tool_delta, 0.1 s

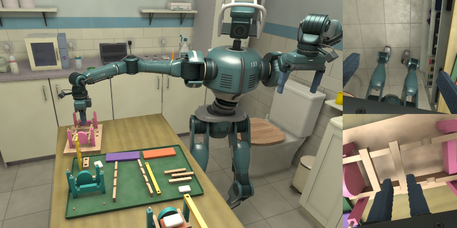R -404 579 1039, 0 100 0, -20 0 98, 20. L 438 285 778, 0 100 0, -99 0 -11, 110. Base. Camera 691, 2 45 89, 100 -4 0

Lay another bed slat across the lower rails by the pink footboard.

R483486462500500500503 L500500500 B500500500
